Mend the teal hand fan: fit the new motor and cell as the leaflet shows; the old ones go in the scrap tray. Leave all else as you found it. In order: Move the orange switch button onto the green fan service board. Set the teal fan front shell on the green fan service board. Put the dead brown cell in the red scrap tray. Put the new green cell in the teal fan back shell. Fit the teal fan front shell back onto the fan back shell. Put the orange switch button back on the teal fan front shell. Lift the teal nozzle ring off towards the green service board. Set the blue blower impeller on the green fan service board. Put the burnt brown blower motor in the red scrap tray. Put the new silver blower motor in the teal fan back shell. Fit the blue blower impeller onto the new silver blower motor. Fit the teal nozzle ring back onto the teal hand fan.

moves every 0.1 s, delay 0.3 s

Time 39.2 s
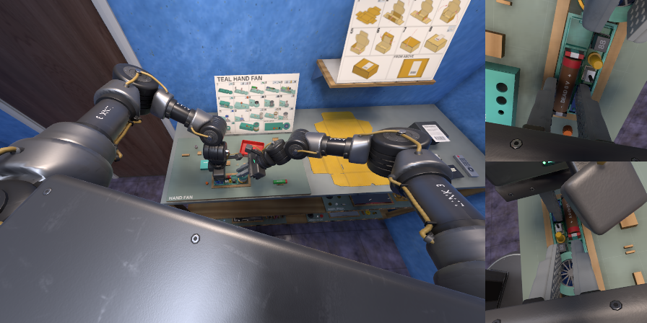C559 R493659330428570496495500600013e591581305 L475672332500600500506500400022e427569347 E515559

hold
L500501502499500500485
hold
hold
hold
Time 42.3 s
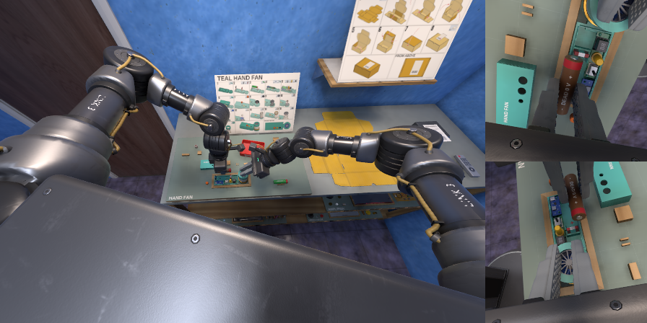C559 R501656330430571496495500600013e598577303 L479659338500600500506500400017e429557349 E515559

R556496500e536485483 L532498544
R555495501e534484482 L533500543
R555496500 L532504542
R555495500 L532509541
R556496499 L526514534
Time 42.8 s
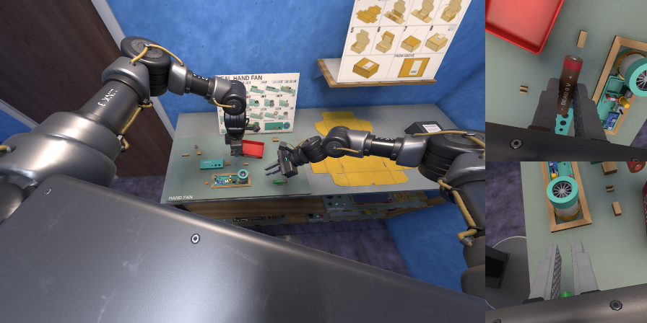C559 R529654330430571496495500600013e617571294 L495655359499600499506499400017e444554349 E515559

R556497500 L517517522
R548498500 L508514511
R534498500 L502507504
R520498499
hold
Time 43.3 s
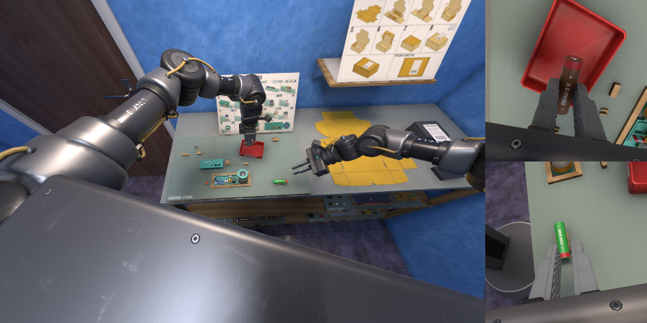C559 R556652330430571497495500600013e630565284 L506661373499600499506499400017e461561346 E515559

hold
L500501500
R500501500
L500501499
L500506499
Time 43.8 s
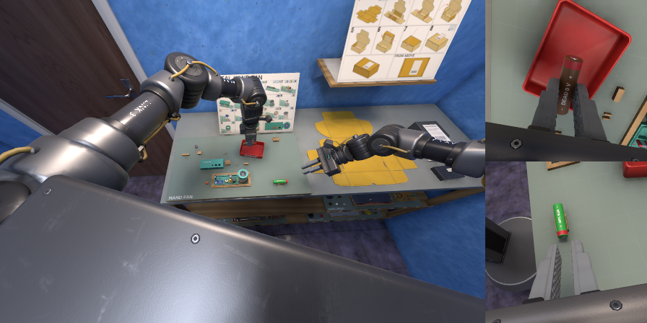C559 R562651330430571496495500600013e632564283 L506662374500600500506500400017e462561345 E515559

L499513500
L499521500
L500526500e509516494
L501522500
L500512500500500500510
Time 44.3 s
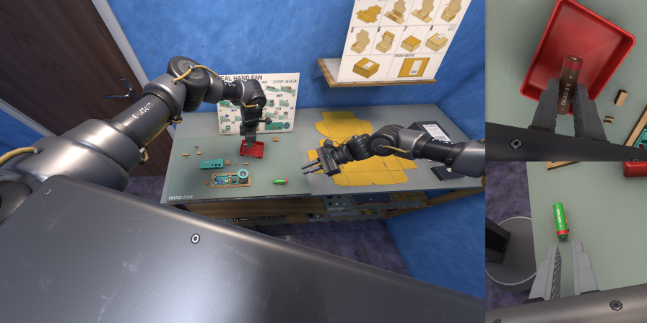C559 R562652330430571496495500600013e632564283 L506666374499600500506500400017e463565345 E515559

L500504500500500500506
hold
hold
hold
hold
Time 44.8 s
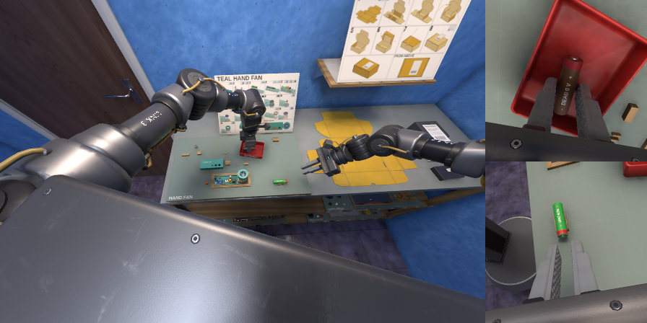C559 R562652330430571496495500600013e632564283 L506673374499600499506499400023e466569343 E515559

hold
hold
L500500498
L499499497
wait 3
L500489500
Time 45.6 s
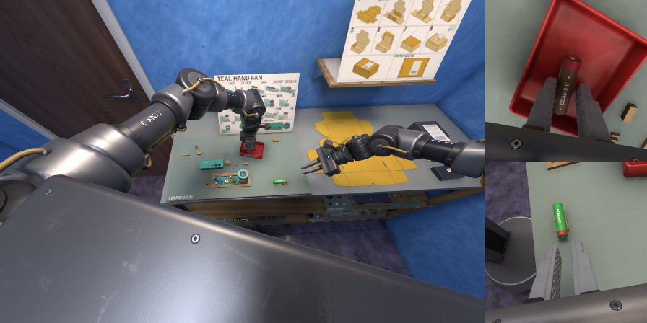C559 R562652330430571496495500600013e632564283 L506673373499600499506500400023e465569343 E515559

L502478498
L509472489
L518474476
L527479465
L533485458
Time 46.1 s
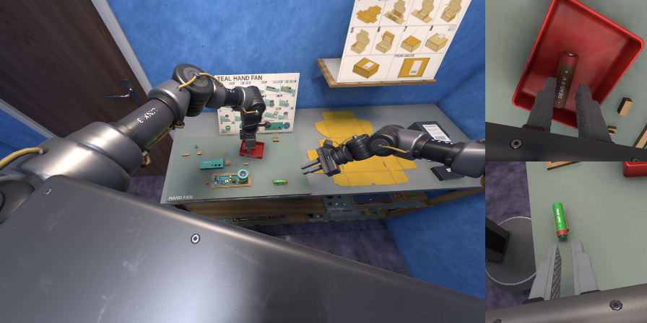C559 R562652330430571496495500600013e632564283 L507667372499600500506500400023e463563345 E515559

L537492454e522496492
L537496453e529499490
L536500453e530502487
L536502452
L536506453
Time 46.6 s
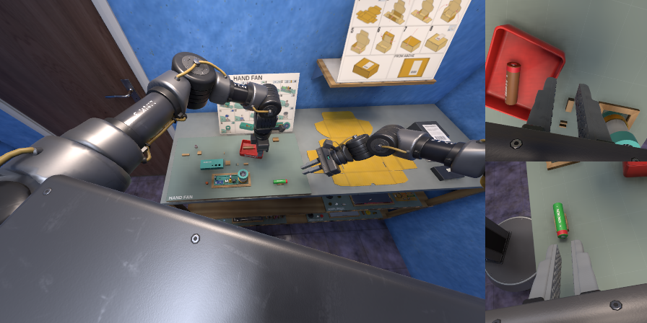C559 R562652330430571496495500600013e632564283 L522659353500600500506500400023e472560342 E515559

L534511456
L526515467
L516516480
L506511492
L501504498
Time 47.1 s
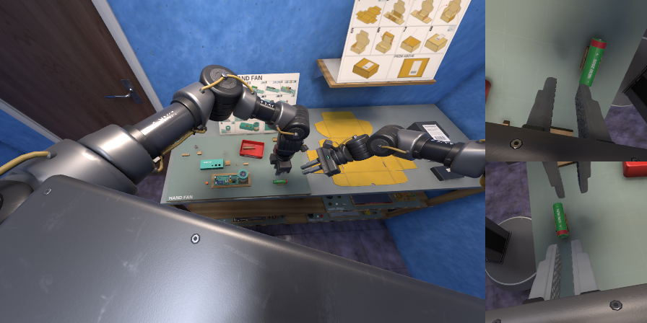C559 R562652330430571496495500600013e632564283 L540662330499600500506500400023e488566333 E515559

hold
hold
hold
L497506499
L495512499
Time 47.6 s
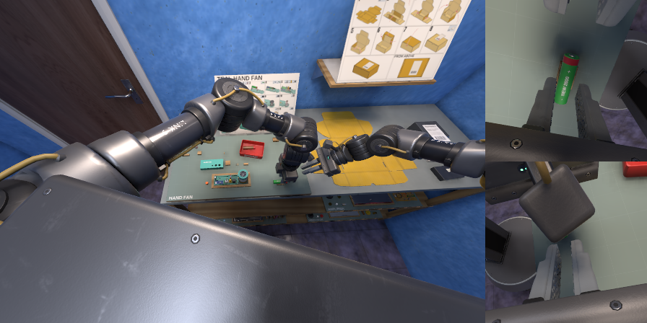C559 R562652330430571496495500600013e632564283 L543666327499600499506499400023e490568331 E515559

L495513499
L498511500
L499509500
L500508500
hold
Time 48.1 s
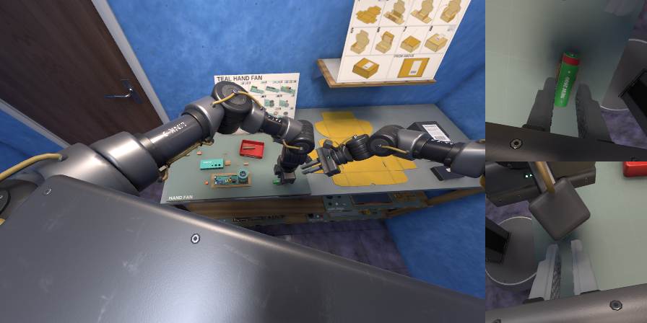C559 R562652330430571496495500600013e632564283 L541670326499600499506500400023e489571331 E515559

hold
L500500499
L500500499500500499485
hold
hold
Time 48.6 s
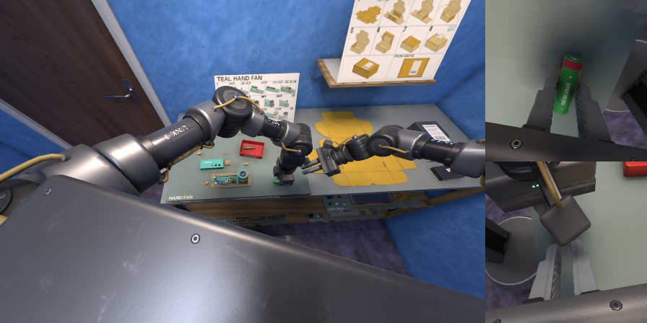C559 R562652330430571496495500600013e632564283 L541672326499600500506500400023e489572330 E515559

hold
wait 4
L500497500
L498493500
L489481501
L476471502e479478520
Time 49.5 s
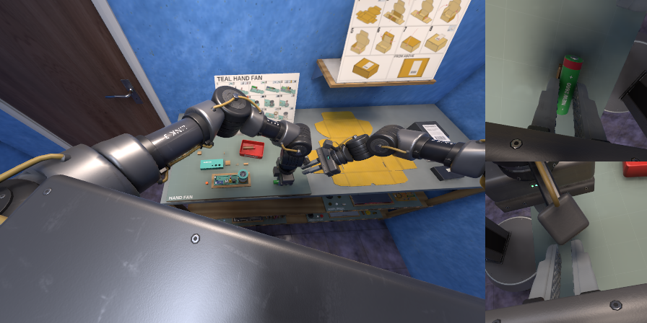C559 R562652330430571496495500600013e632564283 L541672326500600499506499400017e489572331 E515559

L461469504e466475526
L450474504500500501500
L444480505
L442485505
L441490504
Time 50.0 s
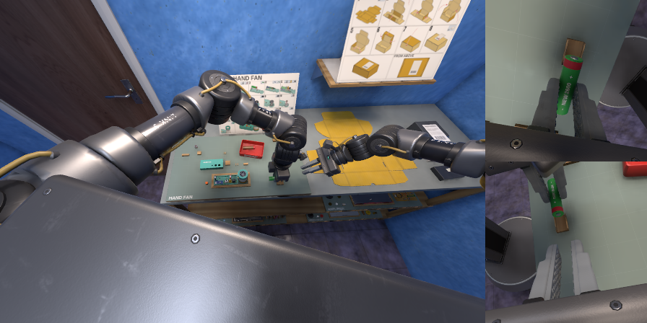C559 R562652330430571496495500600013e632564283 L530661327500600500506500400017e475563341 E515559

L440493505e446491513
L441497505e445491510
L441501504
L442508504500501500500
L447513504
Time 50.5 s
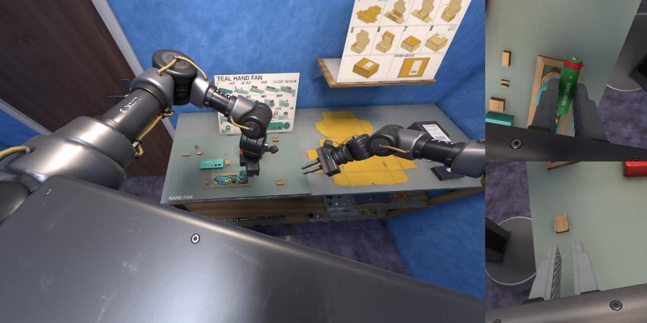C559 R562652330430571496495500600013e632564283 L501655330500600500506500400017e448558348 E515559

L462518503
L478519502
L492513501
L498505500
hold
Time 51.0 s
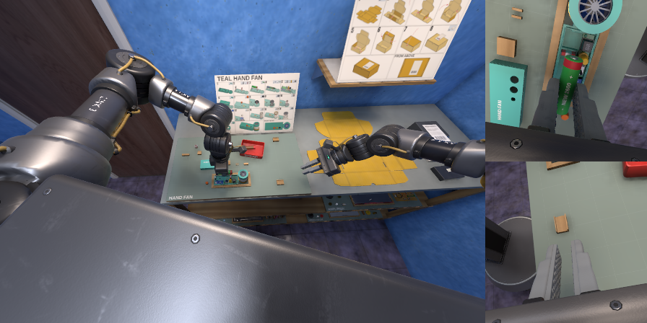C559 R562652330430571496495500600013e632564283 L477661332500600500505500400017e426562348 E515559

hold
hold
L500507500
L500515500500499500500
L500518500e502512498
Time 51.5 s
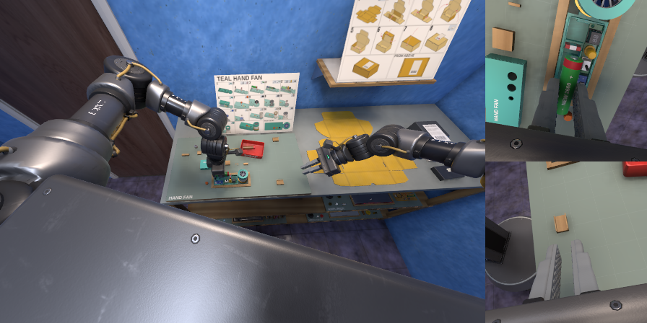C559 R562652330430571496495500600013e632564283 L475663332500600500505500400017e425563348 E515559

L500515500e501508499
L500513500e501507499
L499512499
L499507499
L500503500
